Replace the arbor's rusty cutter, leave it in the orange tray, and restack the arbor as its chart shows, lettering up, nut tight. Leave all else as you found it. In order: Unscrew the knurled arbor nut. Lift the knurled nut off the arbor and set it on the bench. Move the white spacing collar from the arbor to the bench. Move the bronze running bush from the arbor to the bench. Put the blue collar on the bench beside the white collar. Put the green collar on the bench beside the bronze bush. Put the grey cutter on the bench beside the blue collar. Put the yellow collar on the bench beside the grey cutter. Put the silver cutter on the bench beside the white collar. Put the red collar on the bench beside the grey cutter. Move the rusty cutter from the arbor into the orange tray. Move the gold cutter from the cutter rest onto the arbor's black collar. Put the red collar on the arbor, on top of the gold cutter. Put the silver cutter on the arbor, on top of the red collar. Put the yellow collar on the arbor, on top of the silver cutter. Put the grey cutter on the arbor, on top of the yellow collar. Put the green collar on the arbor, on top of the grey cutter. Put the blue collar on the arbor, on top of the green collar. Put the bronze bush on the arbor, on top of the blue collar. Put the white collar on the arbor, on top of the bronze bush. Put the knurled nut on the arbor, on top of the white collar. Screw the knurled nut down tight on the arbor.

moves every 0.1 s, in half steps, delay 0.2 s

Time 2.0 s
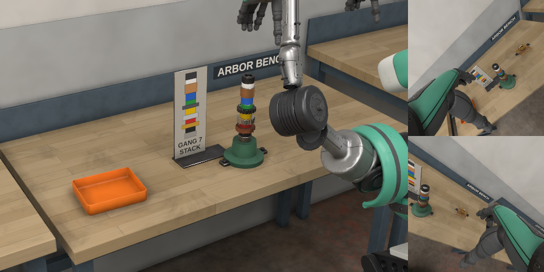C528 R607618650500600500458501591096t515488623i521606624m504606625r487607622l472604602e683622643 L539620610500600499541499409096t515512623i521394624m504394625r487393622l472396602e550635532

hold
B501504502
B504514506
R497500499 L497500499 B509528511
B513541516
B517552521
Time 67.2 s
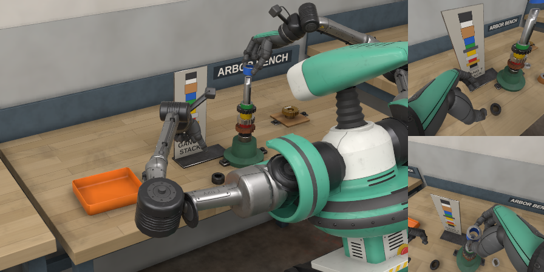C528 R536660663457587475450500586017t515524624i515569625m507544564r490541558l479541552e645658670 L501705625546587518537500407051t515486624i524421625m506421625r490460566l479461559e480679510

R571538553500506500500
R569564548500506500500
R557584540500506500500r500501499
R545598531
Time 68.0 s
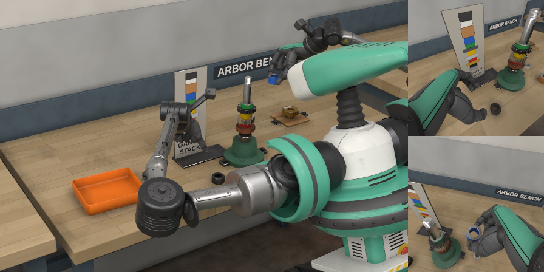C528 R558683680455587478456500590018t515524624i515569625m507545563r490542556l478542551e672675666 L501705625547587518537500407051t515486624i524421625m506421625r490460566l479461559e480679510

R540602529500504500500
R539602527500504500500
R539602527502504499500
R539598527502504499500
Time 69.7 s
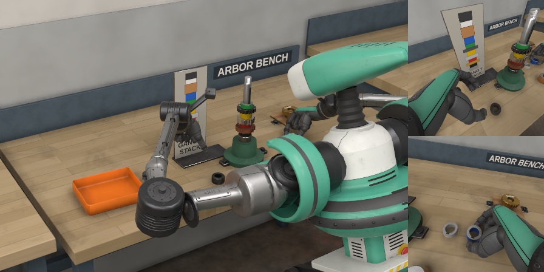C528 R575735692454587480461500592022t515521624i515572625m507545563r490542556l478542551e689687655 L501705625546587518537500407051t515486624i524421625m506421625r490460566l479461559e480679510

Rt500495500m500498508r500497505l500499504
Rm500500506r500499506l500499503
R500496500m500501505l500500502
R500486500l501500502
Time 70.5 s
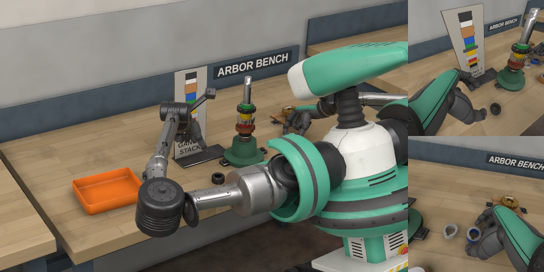C528 R574731692454587480461500592032t515514624i515579625m507544574r490541565l479539557e689686655 L501705625546587518537500407051t515486624i524421625m506421625r490460566l479461559e480679510

R461410468500494500500l500500502
R446412457500492500500
R439414451500492500500
R436414448500492500500l501500500e437480542
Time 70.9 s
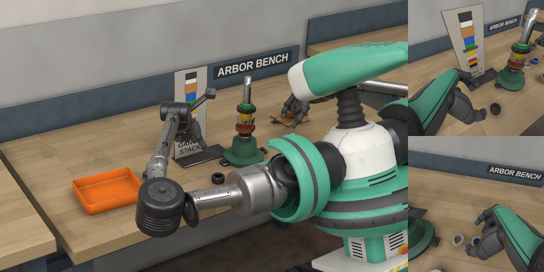C528 R569714688455587480459500591032t515514624i515579625m507544574r490540566l478539559e684684659 L501705625546587518537500407051t515486624i524421625m506421625r490460566l479461559e480679510

R439414449500492500500
R436416448500492500500
R436424448500492500500
R432446450500492500500
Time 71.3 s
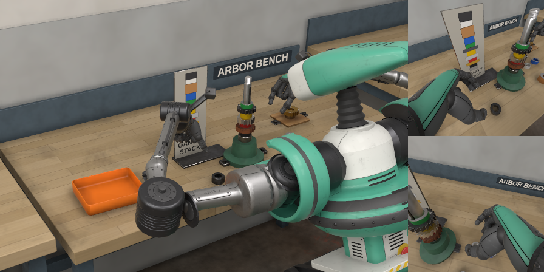C528 R557697677456587477454500589032t515514624i515579625m507544574r490541566l479539559e670680668 L501705625546587518537500407051t515486624i524421625m506421625r490460566l479461559e480679510

R432472454t500503500i500497500
R436500459t500505500i500495500
R445516466501498502500t500505500e448494510
R460520475t500505500i500495500
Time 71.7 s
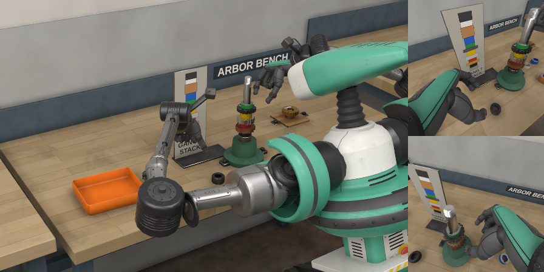C528 R543688667457587475450500587031t515515624i515578625m507544574r490541566l479539559e654676672 L501705625546587518537500407051t515486624i524421625m506421625r490460566l479461559e480679510

R472516483t500504500i500495500
R485510491t500504500
R494504496t500504500i500496500
Rt500499500i500496500
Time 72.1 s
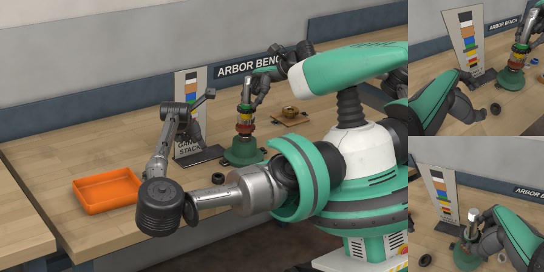C528 R536691663457587475450500586022t515520625i515571625m507544574r490541566l479539559e648676673 L501705625546587518537500407051t515486624i524421625m506421625r490460566l479461559e480679510

Rt500499500i500495500
Rt500506499i500495499
Rt501516497i501487497m500500497r500500497l500500498
Rt502525494i503480494
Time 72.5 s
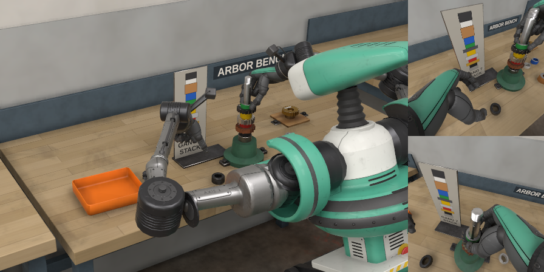C528 R535691663457587476450499586022t515520625i515569626m507544574r490541566l479539559e648676673 L501705625546587518537500407051t515486624i524421625m506421625r490460566l479461559e480679510

R500496500t503525493i503479493m500500497r500500497l501500497
R500484500t503526493i503478493m500500497r500500497
R500458500m500500497r500500497l501500498
R500426500m500500497r500500497l500500498
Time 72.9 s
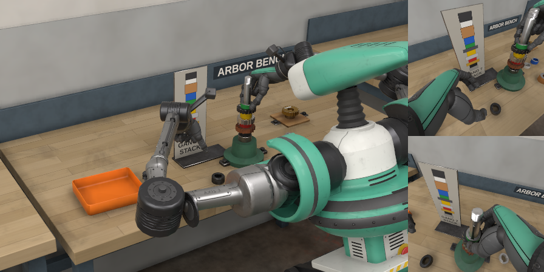C528 R535691662457587475450500586020t514521625i515568625m507544571r490540563l479539557e648676673 L501705625546587518537500407051t515486624i524421625m506421625r490460566l479461559e480679510

R502410499500500500500i504478493m500500497r500500497l500500498
R502404499t502521495i503480494m500500497l500500498
R504404499t502523494i503478493m500500497r500501497l500501498
R506408500m500500497l500501498
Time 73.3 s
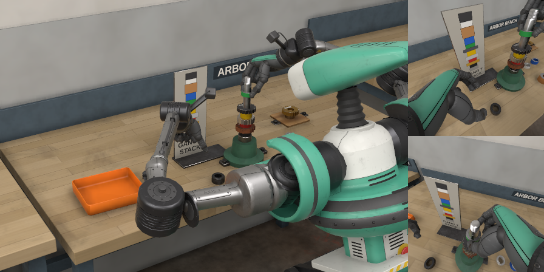C528 R535677663457587475450500586018t514523624i516568625m507544567r490540560l479539554e644669673 L501705625546587518537500407051t515486624i524421625m506421625r490460566l479461559e480679510

R522426502
R546454507500498500500m500501498r499501498l500501499
R572490512500496500500
R590522514e592528493
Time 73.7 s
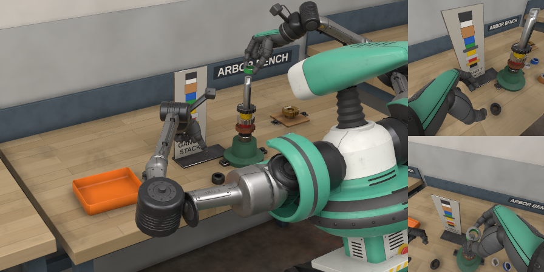C528 R538660663457587475449500586018t514523624i515568625m507544564r490541557l479540552e644663672 L501705625547587518537500407051t515486624i524421625m506421625r490460566l479461559e480679510

R590556514500496500500e604540486
R576580512500496500500r500502499l500501499
R559594508500496500500
R552602507499496498500t502520495i503481495
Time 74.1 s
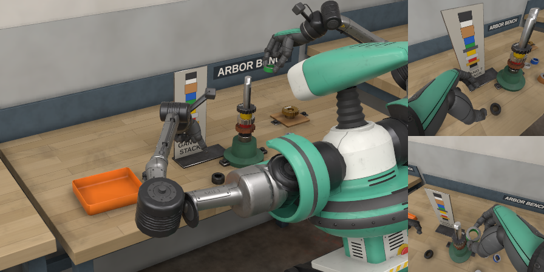C528 R555667666457587474447500585018t514523624i515568625m507545563r490542556l478541552e663671669 L501705625547587518537500407051t515486624i524421625m506421625r490460566l479461559e480679510

R551604508499496498500t501513497i502488497
R551604508t501511497
R551604508500496500500t501510498i502489497
R549604508
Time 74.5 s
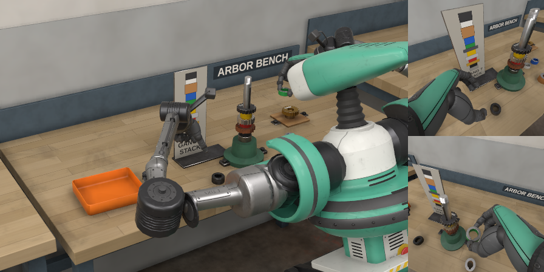C528 R565687667458587473445500584019t514523624i515569625m507545563r490543555l478542551e681680662 L501705625547587518537500407051t515486624i524421625m506421625r490460566l479461559e480679510

R549604508500496500500i502490498
R551604508t502514497i502488497
R548602507499498498500t502517496i502486496
R543598506499498498500t502518496i502483495
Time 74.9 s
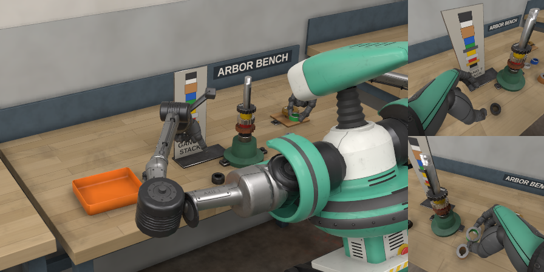C528 R575708669459587472443500582019t514522624i515568625m507545563r490543555l478542551e695682649 L501705625547587518537500407051t515486624i524421625m506421625r490460566l479461559e480679510

R535588505t502520495i502481494
R523574504500498500500t502523494i503479493
R511558500t502524494i503478493
R503542501t502520495i503481495
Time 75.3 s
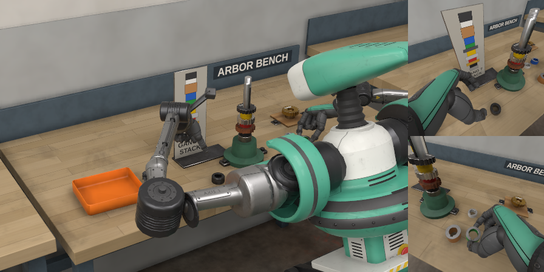C528 R583727670459587471442500582019t514523624i515568625m507545563r490543555l478542551e700681642 L501705625546587518537500407051t515486624i524421625m506421625r490460566l479461559e480679510

R500526500t501510498i501490498
Rt500499500i500499500
R500506500i500501500
Rt499498500i500501500
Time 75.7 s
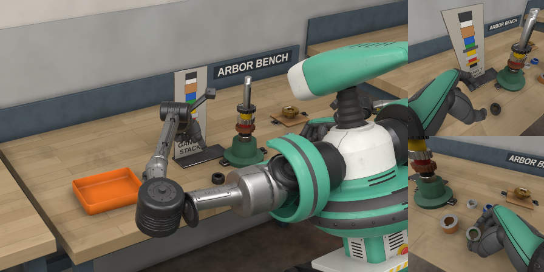C528 R584735670459587471442500581019t515523624i515569625m507545563r490543555l478542551e700681642 L501705625546587518537500407051t515486624i524421625m506421625r490460566l479461559e480679510

Rt499497500i500501500
Rt499496500i500502500
Rt499490500i500510500m500499504r500498504l500498503
Rt499489500i500512500m500499506l500499503
Rt498489500i500512500r500498507l501497504
Rt498491500i500509499m499500506r500500504l501499505
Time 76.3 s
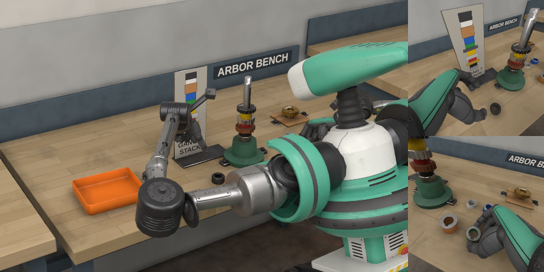C528 R584735670459587471442500581025t516519624i515573625m507544565r490542557l478541552e700681643 L501705625546587518537500407051t515486624i524421625m506421625r490460566l479461559e480679510

R502502499t498493500m499500506r500500504l500500503
R502492499i500503500r500500502l500500503
R499474498t497494501i500498501r500500502
R497446499t498500501i500495501r500500502
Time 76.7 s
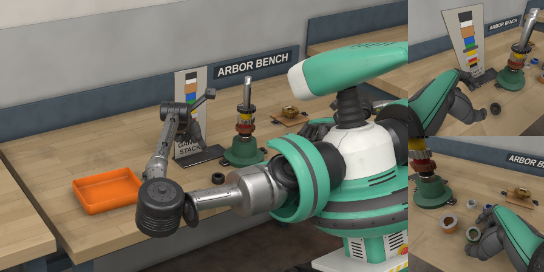C528 R584735670460587471442500581037t516512624i515584624m506544573r490541563l478540557e700681643 L501705625546587518537500407051t515486624i524421625m506421625r490460566l479461559e480679510

R491424499t500498500i500502500l501500501
R471414499500502500500t501496500i500507500r500499501l501500501
R447414498500504500500r500499501
R428416497500506500500t501497500l500500501e434516576
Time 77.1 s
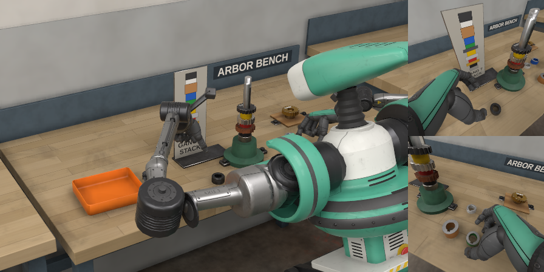C528 R583724670459587471442500581040t514508625i515583625m506544574r490541565l479539558e699681644 L501705625546587518537500407051t515486624i524421625m506421625r490460566l479461559e480679510

R418418499500506500500e421510583
R415418498500506500500
R415422498500506500500
R415422498501506502500
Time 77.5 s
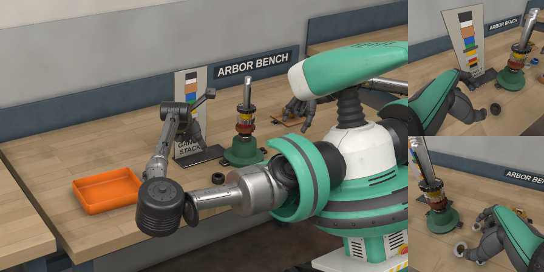C528 R568707670459587472445500584047t515504625i515589625m506544574r490540566l479539559e684683659 L501705625546587518537500407051t515486624i524421625m506421625r490460566l479461559e480680510

R416428495501506502500
R417450486
R420476478500504500500t500502500i500497500
R429502475t500504500i500495500
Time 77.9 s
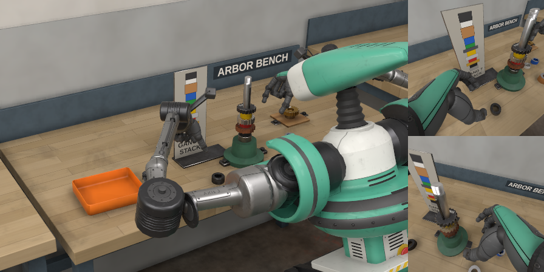C528 R551692669457587474448500586047t515504625i515589625m506544574r490540566l478539560e663680671 L501705625546587518537500407051t515486624i524421625m506421625r490460566l479461559e480680510

R442516474i500495500
R459522478t500504500i500495500
R472518483t500504500i500495500
R485510491i500495500
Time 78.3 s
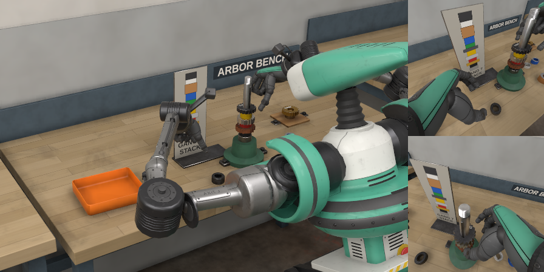C528 R538693664458587474449501586041t515508625i515584625m506544574r490540566l478539560e649680674 L501705625546587518537500407051t515486624i524421625m506421625r490460566l479461559e480680510

Rt500503500i500495500
Rt500503500i500499500
Rt500499500
Rt500508499i501491499m500500499r500500499l500500499
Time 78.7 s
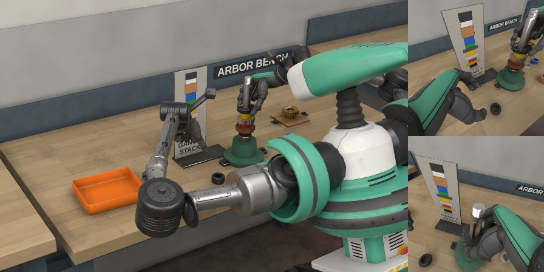C528 R535695662457587474450501586036t515511625i515580625m506544574r490540566l478539560e648680674 L501705625546587518537500407051t515486624i524421625m506421625r490460566l479461559e480680510

Rt501517498i502482497m501500497r500500497l501500497
Rt501523496i502476495
R500498500m500500497r500500497
Rt501524496i502476495m500500497r500500497l501500498
R500492500m500500497l500500498
R502478499m500500497r500500497l500500498
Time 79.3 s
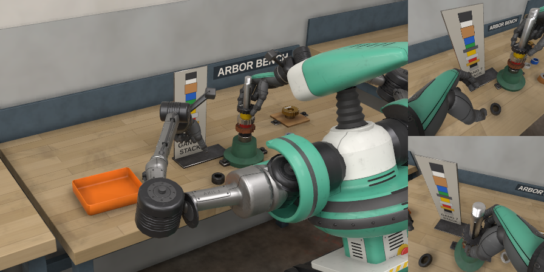C528 R535695662457587474450501586033t516513624i515578625m506544571r490540563l479539557e647680674 L501705625546587518537500407051t515486624i524421625m506421625r490460566l479461559e480680510

R502454499m500500497r500500497l500500498
R502430499
R502408499m500500497r500501497l500501498e481454497
R502402499
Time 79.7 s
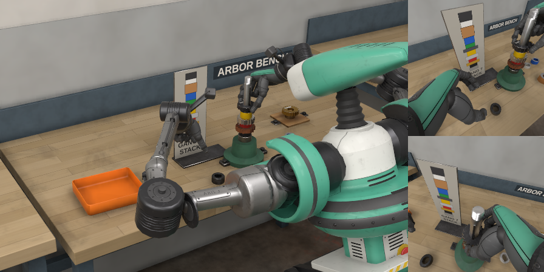C528 R535689663457587474450501586033t515513624i515578625m506544567r490540559l479540554e646677674 L501705625547587518537500407051t515486624i524421625m506421625r490460566l479461559e480680510

R502398499
R502400499m500501498r500501499l500501499
R513410506501502502500
R528434517501504502500
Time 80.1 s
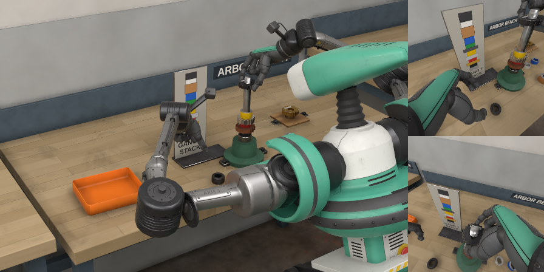C528 R535670663457587474450501586033t515513624i515578625m506544564r490541557l478540552e641668673 L501705625546587518537500407051t515486624i524421625m506421625r490460566l479461559e480679510

R548468533500506500500r499501499l500501499
R569500548500510500500
R579532557500512500500
R578558555500510500500
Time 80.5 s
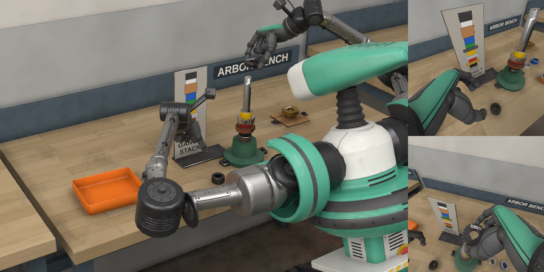C528 R541659667456587476452500588034t515513624i515578625m506545563r490542556l478542551e647666672 L501705625547587518537500407051t515486624i524421625m506421625r490460566l479461559e480679510

R569578548500508500500
R562588542502508499500
R559592539501506497500
R557592540499506498500e583532465
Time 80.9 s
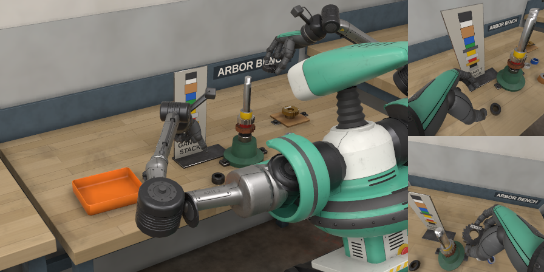C528 R556672678454586479459500591034t515513624i515578625m506545563r490542556l478542551e665675669 L501705625547587518537500407051t515486624i524421625m506421625r490460566l479461559e480679510

R557592540500506500500e578522458
R559594539500508500500
R559594539500508500500
R557592540500506500500
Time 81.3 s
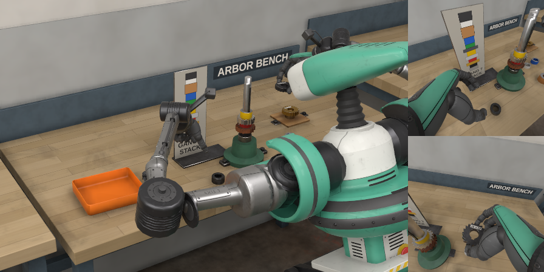C528 R567691686454587482463500593034t515513624i515578625m506545563r490542556l478542551e681681661 L501705625547587518537500407051t515486624i524421625m506421625r490460566l479461559e480679510

R557592540500506500500
R557592540500506500500
R556592538500508500500
R553590535
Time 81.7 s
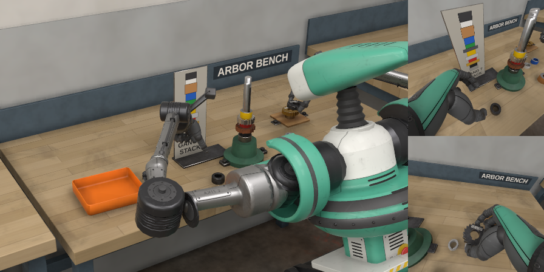C528 R579710694453587484467500594034t515513624i515578625m506545563r490542556l478542551e692683652 L501705625547587518537500407051t515486624i524421625m506421625r490460566l479461559e480679510

R541582527499506498500
R526570517
R512554508
R505542502
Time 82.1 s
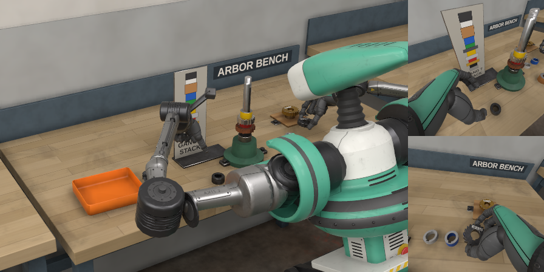C528 R588728701452587485471500596033t515513624i515578625m506545563r490542556l478542551e696683647 L501705625546587518537500407051t515486624i524421625m506421625r490460566l479461559e480679510

R500526500t501512499i501488499
R500512500t500501500i500499500
Rt500499500i500501500
Rt499498500i500501500
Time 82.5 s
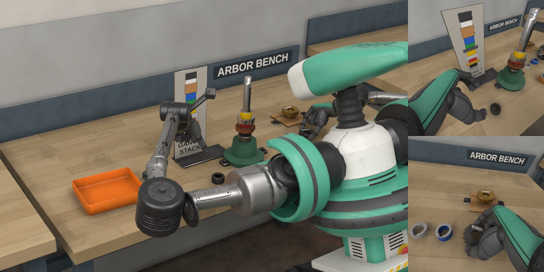C528 R589735702452587485471500596034t515513624i515578625m506545563r490542556l478542551e696684648 L501705625546587518537500407051t515486624i524421625m506421625r490460566l479461559e480679510

R499506498t499497500i500501500
Rt499496500i500502500
Rt499490500i500509500m500499504r500500503l501498502
Rt498489500i500511500m500499506r500499504l500499503
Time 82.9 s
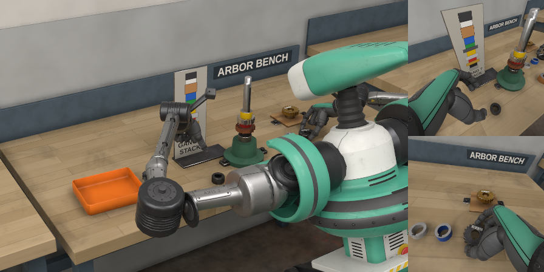C528 R589735702452587485471500596036t516512624i515580625m506545563r490542556l478542551e696684648 L501705625546587518537500407051t515486624i524421625m506421625r490460566l479461559e480679510

Rt498489500i500512500r500498508l501498506
Rt498492499i500508499m500500506l500499503
R499502498t497494499i500505499m500500506l501498503
R499492498t498503500i500497500r500500503l501499503
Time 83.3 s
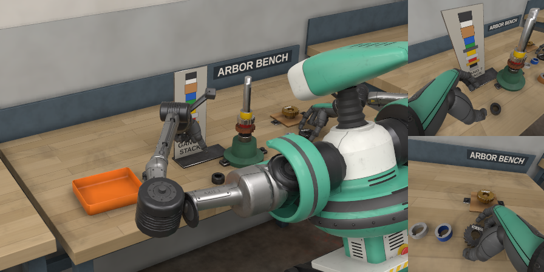C528 R589735702452587485471500596050t517503625i515592625m506544568r490540562l478540555e696684648 L501705625546587518537500407051t515486624i524421625m506421625r490460566l479461559e480679510

R499474498t499514500i501486501m500500501r500501500l501500502
R497446497t501524500i501476501m500500497r500500497l500501498
R490426491t501522498i501479499r500500497l501500497
R471420477500494500500t499498500i499502500m500500502r500500502l500500502
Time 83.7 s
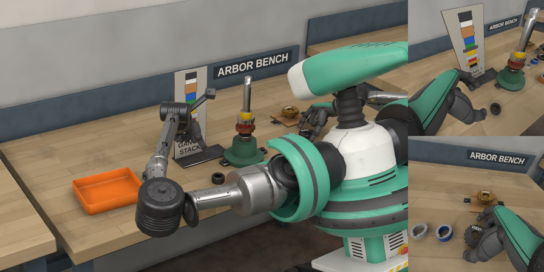C528 R589732702453587485471501596041t515508624i516586626m506544573r490540565l479539558e696683647 L501705625546587518537500407051t515486624i524421625m506421625r490460566l479461559e480679510

R450426462500490500500t499495500i499505500
R432434450500488500500t499492501i499507500r500500502l500500502
R423438443500488500500t500498500r500500501l500500501e454504547
R420440440500488500500
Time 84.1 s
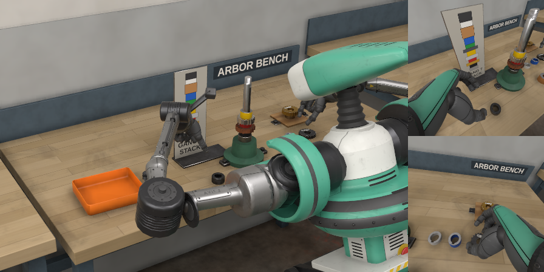C528 R582717696453587484467500595031t515515624i515579626m506544574r490540566l479539559e692684652 L501705625546587518537500407051t515486624i524421625m506421625r490460566l479461559e480679510

R420440440501488502500
R420444440500486500500
R418444440500486500500
R418444440500488500500e418488548
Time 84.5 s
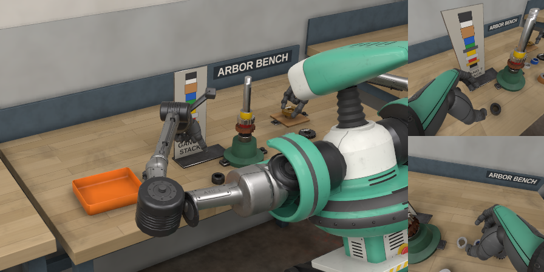C528 R566705684455587480460500592032t515515624i515579625m506544574r490540566l478539559e680684662 L501705625546587518537500407051t515486624i524421625m506421625r490460566l479461559e480679510

R420450441500488500500
R424468446500490500500
R429488451t500503500i500497500
R436510459499498503500t500505500i500495500
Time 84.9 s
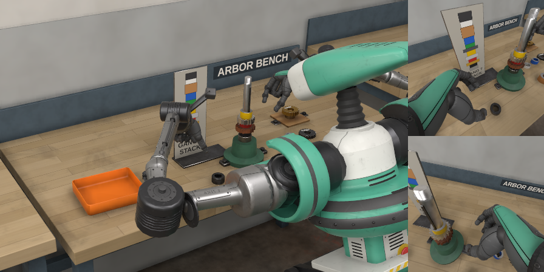C528 R550695672457587476452500587032t515515624i515579625m506544574r490540566l478539559e662682671 L501705625546587518537500407051t515486624i524421625m506421625r490460566l479461559e480679510

R446520468t500505500
R459522478t500504500i500495500
R472518483t500504500i500496500
R485510491i500496500
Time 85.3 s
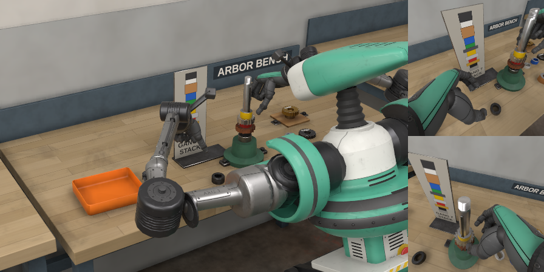C528 R538697664457587475450500587025t515519624i515575625m506544574r490540566l478539559e650683673 L501705625546587518537500407051t515486624i524421625m506421625r490460566l479461559e480679510

R496504495500500500500t500504500i500496500
Rt500504500i500496500
Rt500499500i499500500
R500500500t501507498i501492498m500500499r500500499l501500499
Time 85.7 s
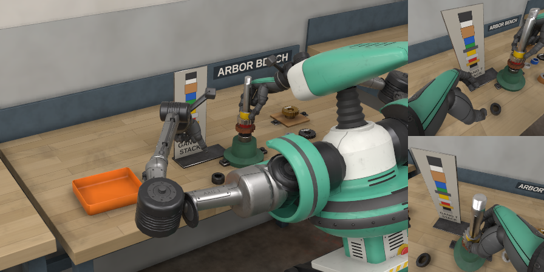C528 R535699662457587475450500587020t515522624i515571626m506544574r490540566l478539559e648683674 L501705625546587518537500407051t515486624i524421625m506421625r490460566l479461559e480679510

Rt501516496i502483496m500500497r500500497l501500497
Rt502523494i503478494
R500492500i503479494m500500497r500500497
R500480500t502523494i503479493m500500497r500500497l501500498
R500458500m500500497l501501498
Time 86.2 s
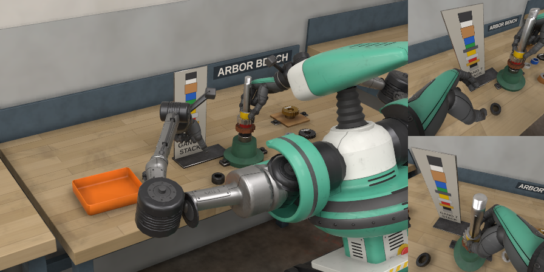C528 R535699662457587475450500587018t515524624i515569625m507544571r490540563l479539557e648683674 L501705625546587518537500407051t515486624i524421625m506421625r490460566l479461559e480679510

R500434500m500500497r500500497l500501498
R500414500m500500497r500500497l500500498
R502408499
R502406499m500500497r500501497l500501498
